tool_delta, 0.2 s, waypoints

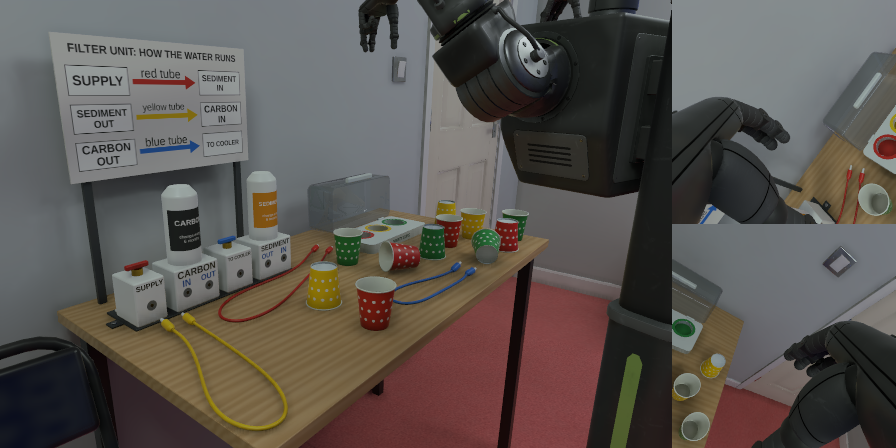R 543 -154 1242, 0 100 0, -55 0 84, 81, tips 13 -10 103, 18 89 104, 3 90 105, -11 90 102, -24 88 86. L 94 -93 1077, 0 100 0, 55 0 -84, 72, tips 13 4 104, 20 -79 105, 5 -82 105, -9 -34 56, -18 -33 51. Base. Camera 418, 0 27 96, 100 -1 0

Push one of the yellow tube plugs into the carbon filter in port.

R501501500500500500500 L494494570500500500480t500488500i500511500m500512500r500500500l500500500 B500500500
